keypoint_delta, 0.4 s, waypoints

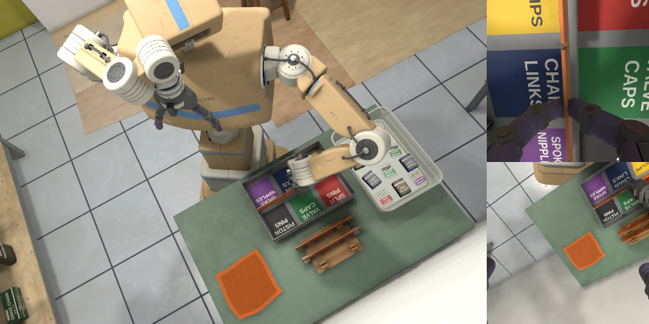R -243 822 432, -1 100 -9, 99 0 -10, 126, tips 0 -74 146, 0 74 147. L 16 1374 446, -4 100 6, 47 7 -88, 0, tips 0 6 145, 0 -7 146. Base. Camera 1440, -12 92 37, 99 13 0

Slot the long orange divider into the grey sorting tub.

R500500500 L500510500499500499499500499t500473482i500540469 B500500500
